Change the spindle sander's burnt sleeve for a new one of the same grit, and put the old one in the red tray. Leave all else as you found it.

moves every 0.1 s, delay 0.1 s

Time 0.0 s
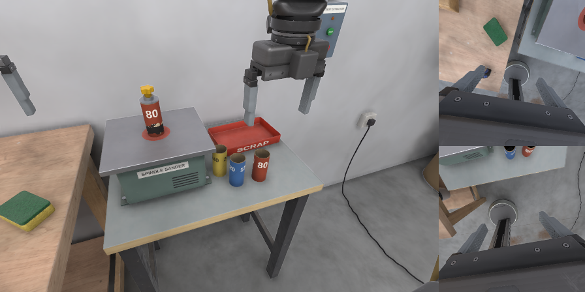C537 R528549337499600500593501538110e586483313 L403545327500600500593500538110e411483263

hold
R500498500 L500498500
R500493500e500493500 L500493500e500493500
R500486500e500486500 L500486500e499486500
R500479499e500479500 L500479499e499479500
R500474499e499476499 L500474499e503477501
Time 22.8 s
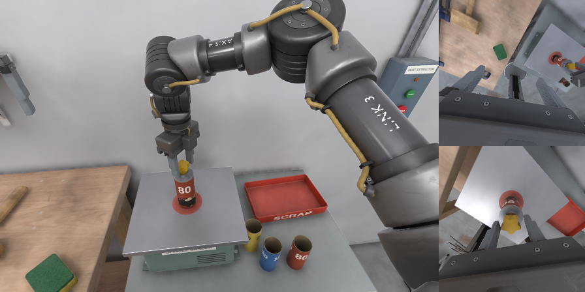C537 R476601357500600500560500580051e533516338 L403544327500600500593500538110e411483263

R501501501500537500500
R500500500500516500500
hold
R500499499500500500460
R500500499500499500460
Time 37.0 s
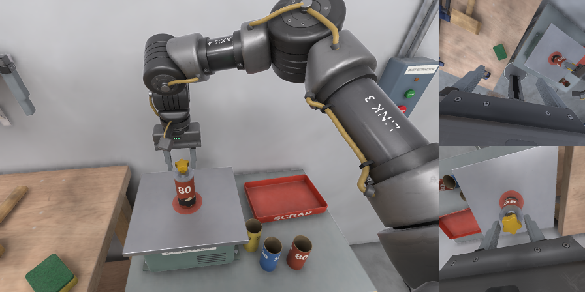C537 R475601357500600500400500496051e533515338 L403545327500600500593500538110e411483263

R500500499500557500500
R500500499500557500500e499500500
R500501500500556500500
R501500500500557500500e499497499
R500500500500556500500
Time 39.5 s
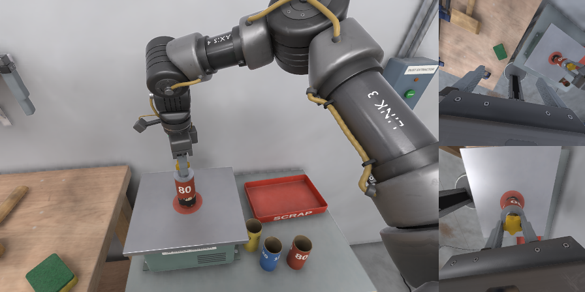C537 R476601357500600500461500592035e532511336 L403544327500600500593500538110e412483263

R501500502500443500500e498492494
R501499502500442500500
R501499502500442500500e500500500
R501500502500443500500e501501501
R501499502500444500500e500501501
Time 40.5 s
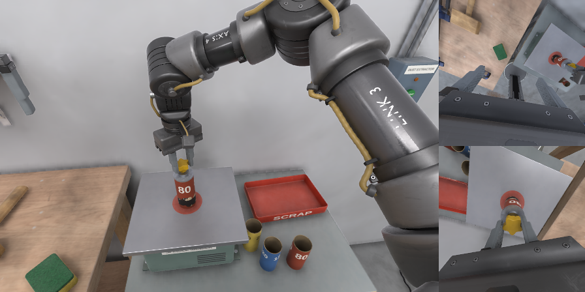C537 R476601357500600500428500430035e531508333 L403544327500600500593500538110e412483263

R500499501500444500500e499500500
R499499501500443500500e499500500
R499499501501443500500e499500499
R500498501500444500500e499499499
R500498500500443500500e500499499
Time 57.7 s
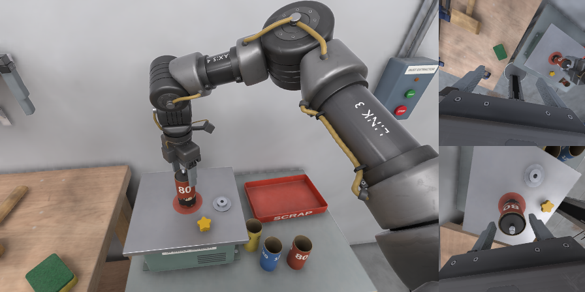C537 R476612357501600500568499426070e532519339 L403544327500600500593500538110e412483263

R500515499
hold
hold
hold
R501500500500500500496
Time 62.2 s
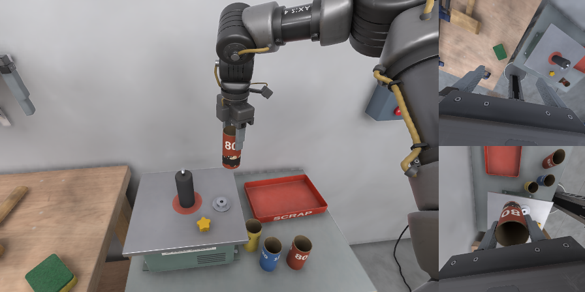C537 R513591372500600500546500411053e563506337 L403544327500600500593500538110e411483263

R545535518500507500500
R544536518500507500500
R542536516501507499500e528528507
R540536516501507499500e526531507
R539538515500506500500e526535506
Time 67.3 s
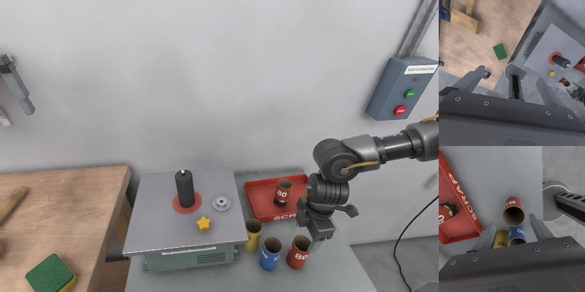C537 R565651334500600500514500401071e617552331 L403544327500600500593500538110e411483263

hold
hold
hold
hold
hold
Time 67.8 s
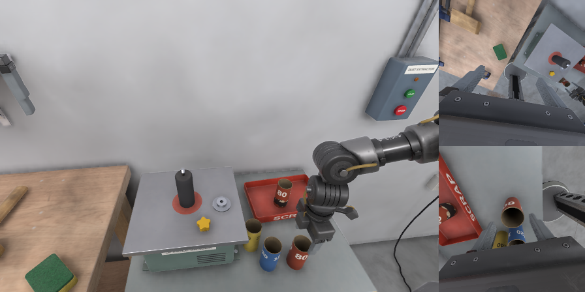C537 R565652334500600500514500401071e617553331 L403544327500600500593500538110e411483263

hold
R500509500
R500519499
R500528498
R500532499500500501497e498523500
R500528500e499521499
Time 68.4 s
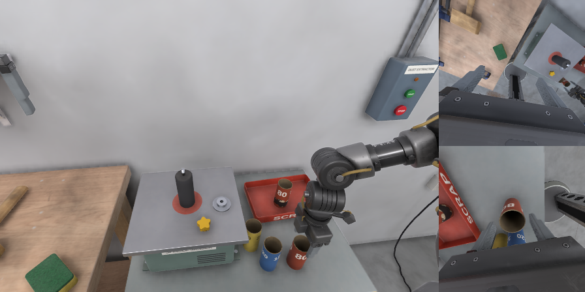C537 R565657334500600500514500401071e616557332 L403544327500600500593500538110e411483263

R500521500
R500511500501500500497
hold
R500500499500500500497
hold
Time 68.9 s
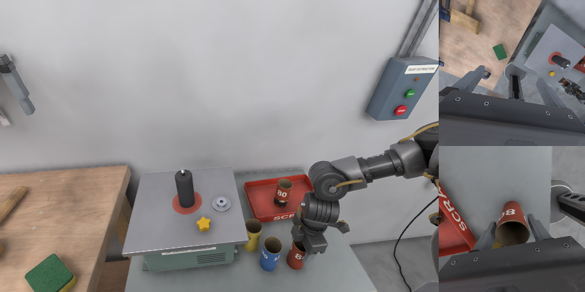C537 R565668333500600500514500401065e615563332 L403544327500600500593500538110e411483263

R500500500500500500497
hold
R500500500500500500497
hold
R500500500500500500497
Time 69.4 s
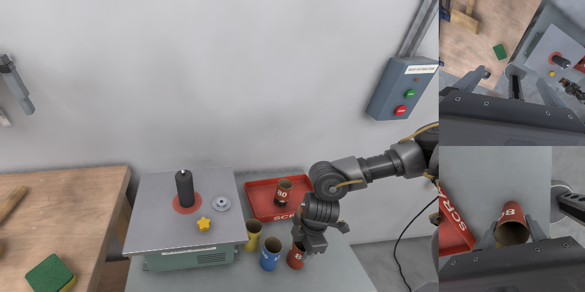C537 R565668333500600500514500401056e615563332 L403544327500600500593500538110e412483263

hold
hold
hold
hold
R500488499
R500475499
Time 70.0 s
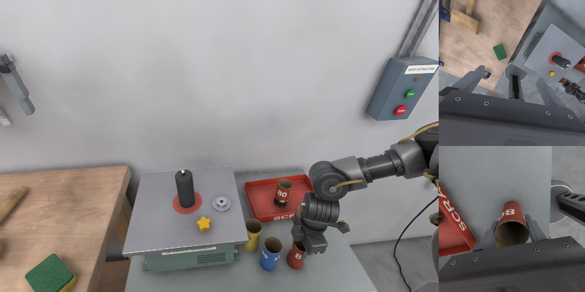C537 R565667333500600500514500401054e616563332 L403544327500600500593500538110e412483263

R499460500
R499451500
R497445500500498500500
R494444501500497499500
R489445503500496499500e494464503
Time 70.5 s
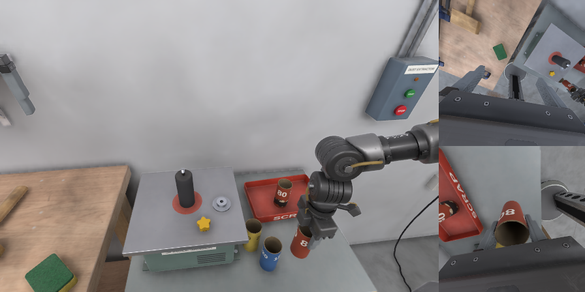C537 R564646333499600500515501401054e620554329 L403544327500600500593500538110e412483263

R482446505499495499500e484456508
R475448507499494500500e476451509
R470450508500494500500e473452508
R467453508500494500500e469459508
R464456509500493499500e465456507
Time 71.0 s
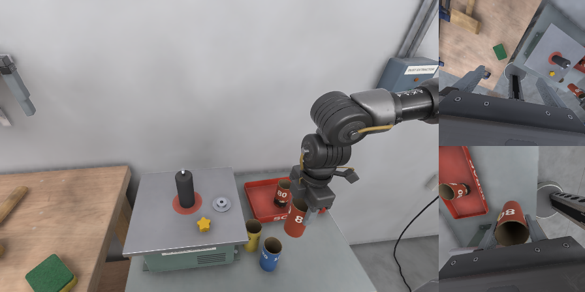C537 R554620336500600500524501403054e612533332 L403545327500600500593500538110e411483263

R461459510499493500500e462458506
R460462511500493500500e462463504
R456463512500493500500
R455466512500492500500
R453468512500492500500e456471500
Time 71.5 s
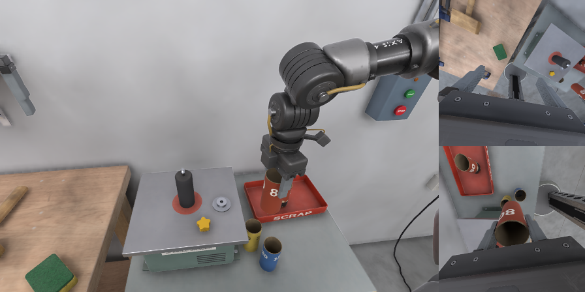C537 R534600342500600500535500407054e594514335 L403544327500600500593500538110e411483263

R453470513500492500500e454469496
R452471513500493500500e453473495
R451473513500492501500e453480496
R450476513500492501500
R448478514500491500500
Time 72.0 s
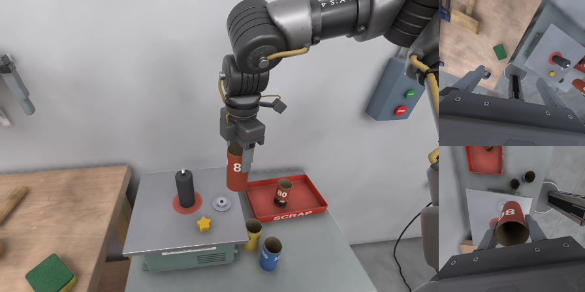C537 R510586348500600500548500412054e571501334 L403544327500600500593500538110e412483263

R448481514500491500500
R447484514501491500500
R448489514501491501500
R452496513500490500500
R465506510500491500500
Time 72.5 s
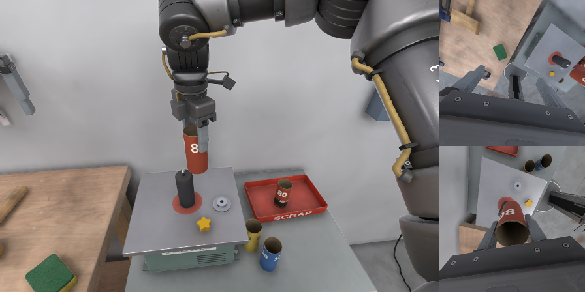C537 R484578355500600500561500421054e544497330 L403544327500600500593500538110e412483263

R478514506501493500500
R491519503501496501500
R498518501
R502511501
hold
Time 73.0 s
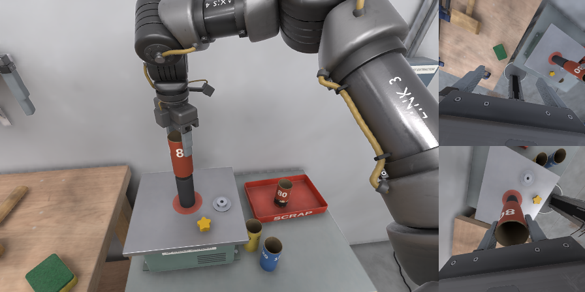C537 R476585357500600500568500426054e532502330 L403544327500600500593500538110e411483263

hold
R499500499
hold
R500504499500500500497
R499510499
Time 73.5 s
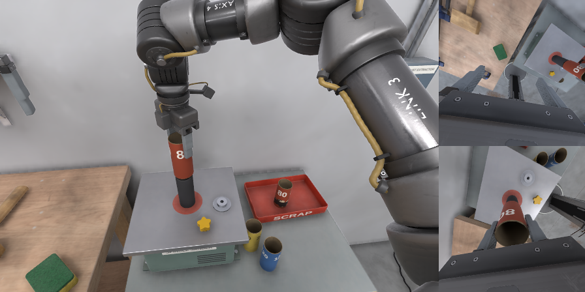C537 R476586357500600500568500426054e533503331 L403544327500600500593500538110e412483263

R499517499
R499523499
R500530500
R500540500
R500549501
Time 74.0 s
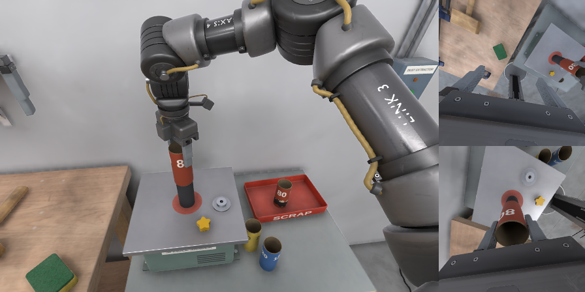C537 R475594357500600501568501426054e532507334 L403544327500600500593500538110e411483264

R501552502
R501550502
R501545501
R501537501
R500529500
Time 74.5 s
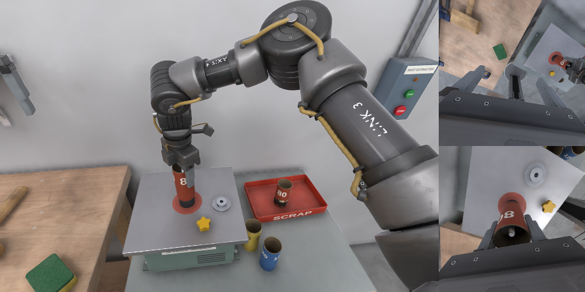C537 R475614357500600501568501426054e531519339 L403544327500600500593500538110e411483263

R500521500
hold
hold
hold
R501508500499500500504
hold
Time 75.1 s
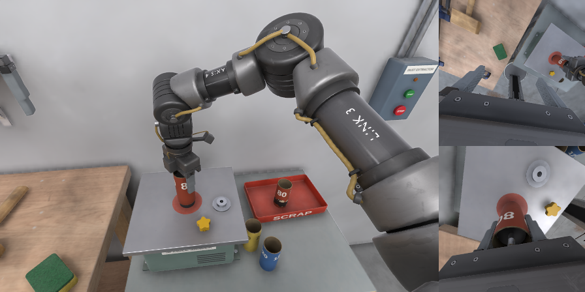C537 R475618357500600501567501426054e530523341 L403544327500600500593500538110e411483264

hold
hold
R500498501
R500492499
R501486499
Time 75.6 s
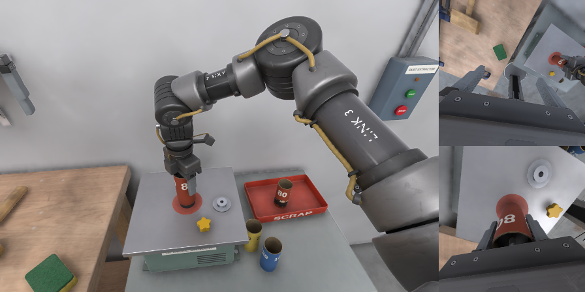C537 R475620357500600500567500426058e530524340 L403544327500600500593500538110e412483263

R501484500
R501487501
R500492501
R500497500
hold
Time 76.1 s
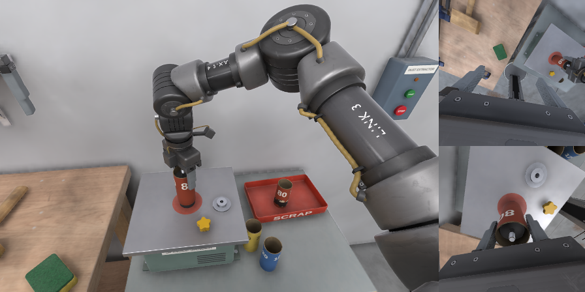C537 R476614357500600500567500426058e531520340 L403544327500600500593500538110e411483263

R500500499500500500497
hold
R500500500500500500497
hold
R500500500500500500497
R500500500500500500497
R500500500500500500497
R500500500500500500497
R500500500500500500497
hold
R500503500500500500497
R500510500
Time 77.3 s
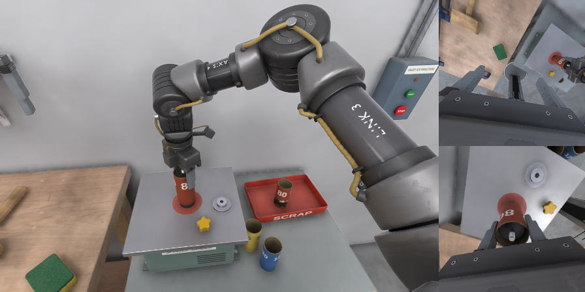C537 R476614357500600500567500426053e531520340 L403544327500600500593500538110e411483263

R500516500
R500520500
R500519500
hold
hold
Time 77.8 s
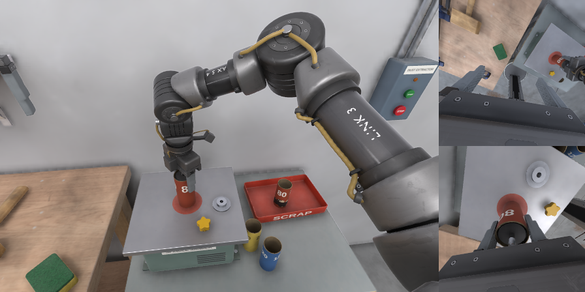C537 R475618358500600500567500426054e530523341 L403544327500600500593500538110e411483263

hold
R501510500
R500511500
R500511500
hold
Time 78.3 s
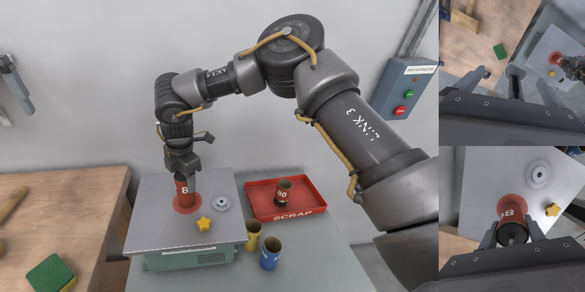C537 R475618358499600500567500426054e530524341 L403544327500600500593500538110e411483264

hold
hold
R500510500500500499518
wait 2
R500509500
hold
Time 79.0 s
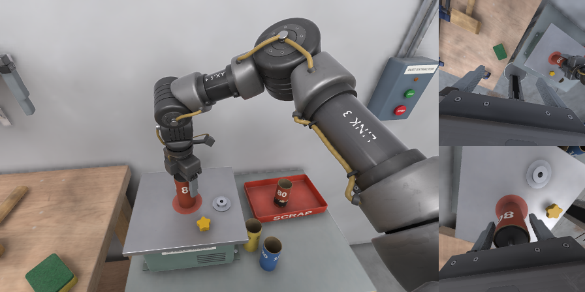C537 R476621357500600500567500426071e530525341 L403544327500600500593500538110e411483263

hold
R501492498
R500481499
R500468500
R500457501e504470489
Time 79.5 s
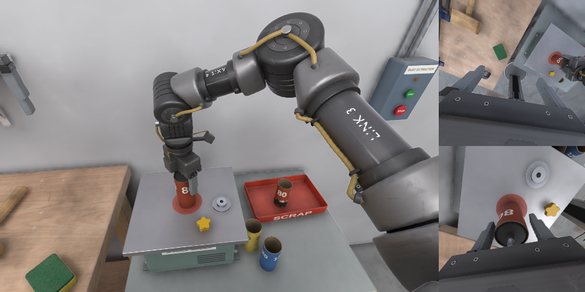C537 R476616357500600500567500426071e530523341 L403544327500600500593500538110e411483263

R500455500e504469487
R501460499500499500500e504474488
R509472498500496500497e511480493
R524481498500492500500
R538494497499489500500
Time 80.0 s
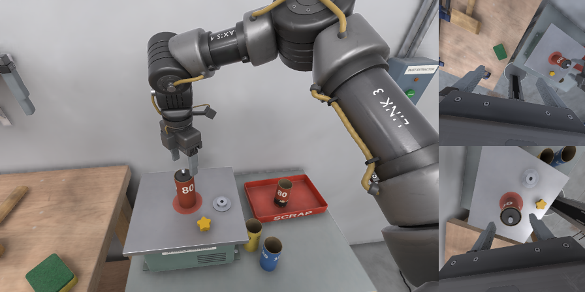C537 R478598357500600501570500429070e534510336 L403544327500600500593500538110e412483263

R549507496499487500497
R549522495500487500500
R542536496500488500497
R531546496500491500500
R519553497499494500497
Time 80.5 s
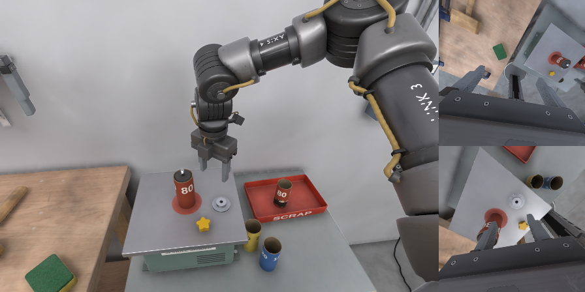C537 R498607355500600500583501444062e552510339 L403544327500600500593500538110e411483263

R510551499500496499500
R505544500500497499497e501536514
R502532500
R502521499500499500497
R501511499
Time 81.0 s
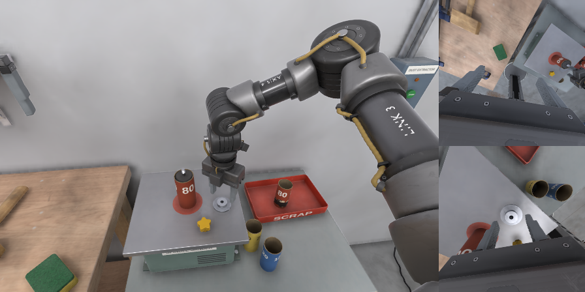C537 R503628354500600500586500449053e556526346 L403545327500600500593500538110e411483263

R500504499500500501497
hold
R500500500500500500496
R500500500
hold
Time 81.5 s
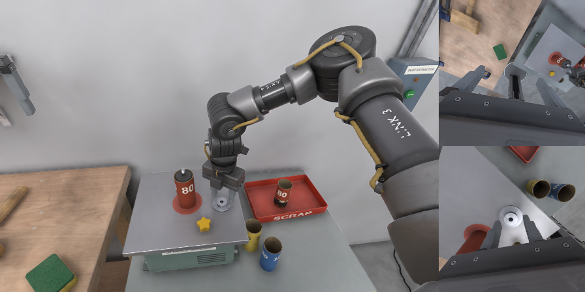C537 R503630354500600500586500450046e556528347 L403545327500600500593500538110e411483263

hold
hold
R499506500500502500500
R498513501500503500500
R499516501500503500500
R499513501500502500500
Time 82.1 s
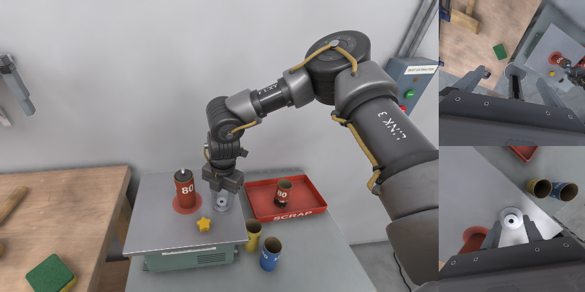C537 R503633355500600500585500448046e555530347 L403544327500600500593500538110e411483263

R500508500
R500503499
hold
R500500499500500500460
R500500500500500500460
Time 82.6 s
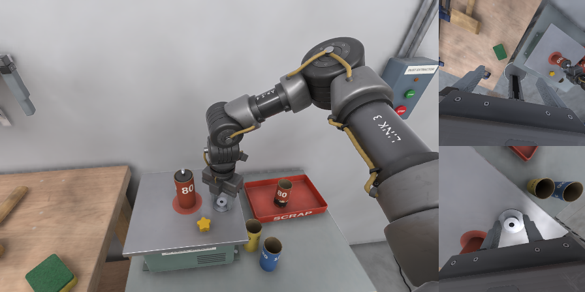C537 R503636354500600500584500446046e554533348 L403545327500600500593500538110e411483263

R500500500500500500460
R500500500500500500464
hold
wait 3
R500489500
R500477500
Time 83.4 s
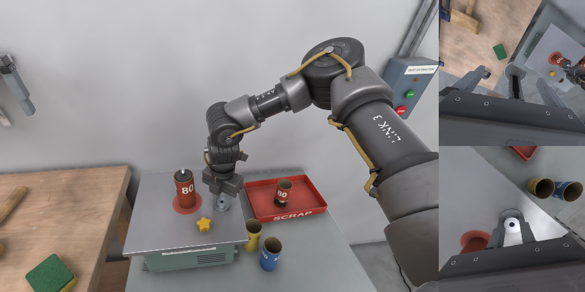C537 R503636354500600500584500446030e554533348 L403545327500600500593500538110e411483263

R499462500
R499454499
R495447500
R490447501
R481450502500499500500
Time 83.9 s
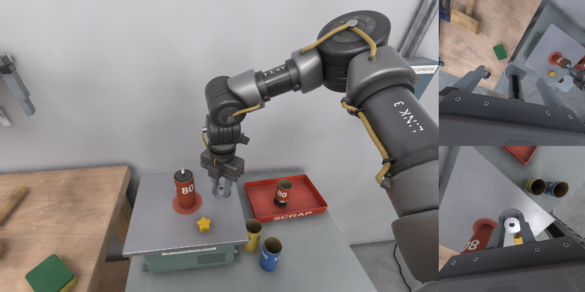C537 R502618355500600500584500446030e557521344 L403545327500600500593500538110e411483263

R473454503e478470484
R464462504500498500500e467477485
R457470505
R456482504
R461492504500499500500
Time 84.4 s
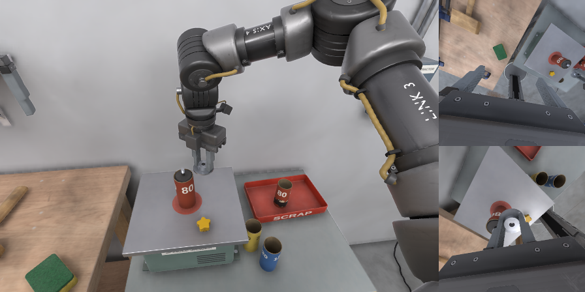C537 R488597356500600500586500448030e545508337 L403544327500600500593500538110e411483263

R474503503
R486510502500499500500
R495512501
R499510500
R501505500
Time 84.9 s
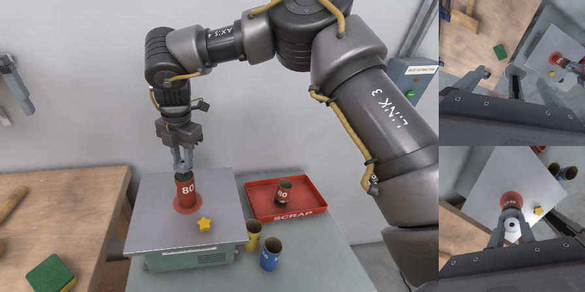C537 R476598357500600499586499449030e532511335 L403545327500600500593500538110e412483263

hold
hold
hold
R500500500
hold
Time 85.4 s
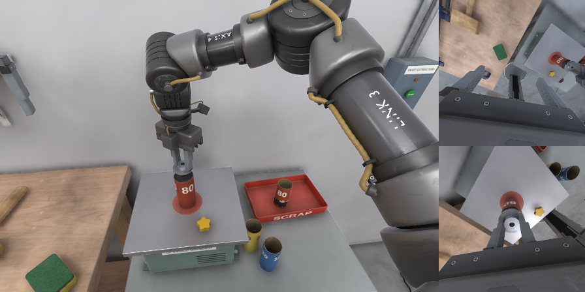C537 R476599357500600500586500449030e533511336 L403544327500600500593500538110e411483263

hold
R500503499
R499507499
R499511499
R500513500
R500514500
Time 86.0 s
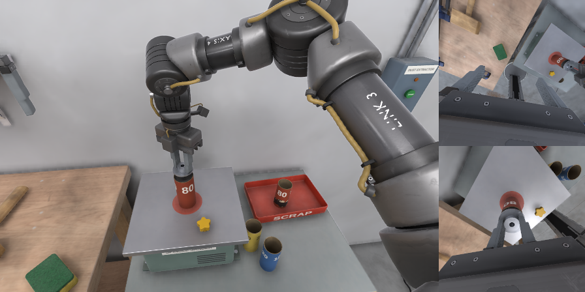C537 R476602357500600500586500449030e532513337 L403544327500600500593500538110e411483263

R500513500
hold
R500503500
hold
hold
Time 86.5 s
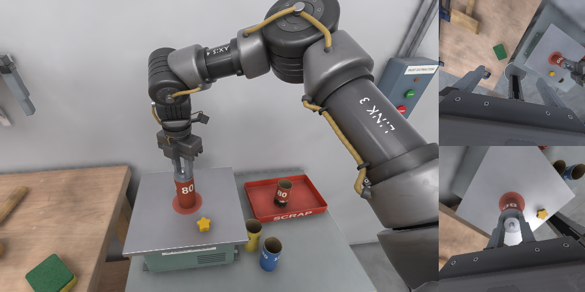C537 R475606357500600500586500449030e531516338 L403544327500600500593500538110e411483263

hold
R500502500501500500514
hold
hold
hold
R500501500
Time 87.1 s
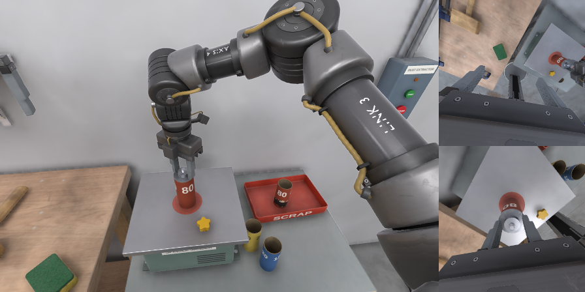C537 R476606357500600500586500449044e531516338 L403544327500600500593500538110e411483263

hold
R500495500500499500500
R501483499
R504474494500496500512
R509471485500492500500
R516479474500487500500
R522494464500484500500
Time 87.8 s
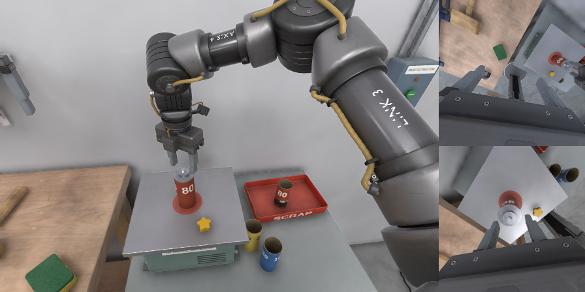C537 R477598355500600500589500454056e534510335 L403545327500600500593500538110e412483263

R525514461500483500500
R523531464499484500500
R518544471499487500500
R513552479499490500500
R508551487499492500500e493529512
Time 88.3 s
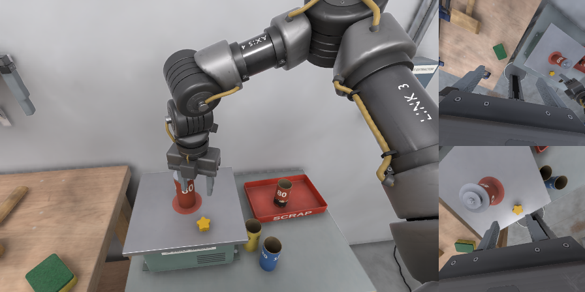C537 R487606338500600500598500479056e544511339 L403544327500600500593500538110e411483263

R504545492500495500500
R502533496500497500500
R501521498
R501511500
hold
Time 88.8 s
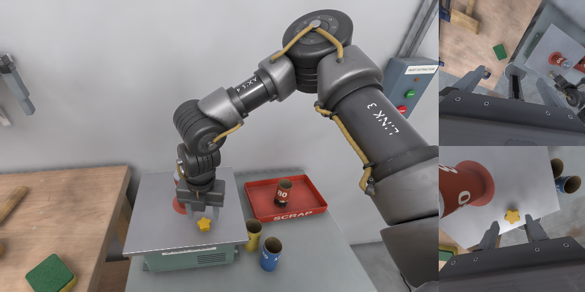C537 R490626334500600500599500487056e541523343 L403544327500600500593500538110e412483263

hold
hold
hold
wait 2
R500509500
R500518500
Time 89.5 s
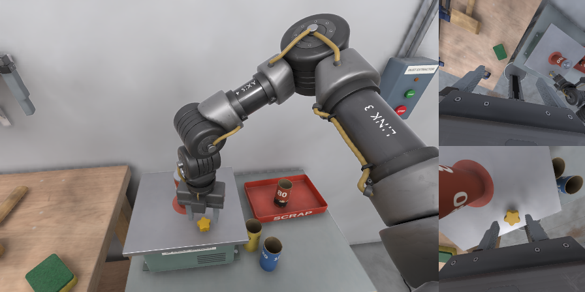C537 R490627334500600500599500487056e541523344 L403544327500600500593500538110e411483263

R499522500
R499519500
R500512500
hold
hold
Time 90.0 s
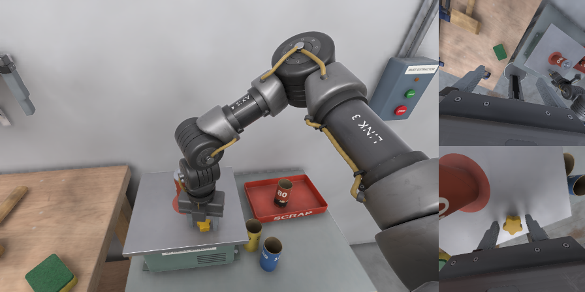C537 R490635334500600500599500487056e539530345 L403544327500600500593500538110e412483263

R500499499500500500460
R500500500500500500460
R500500500500500500460
R500500500500500500460
R500500500500500500490
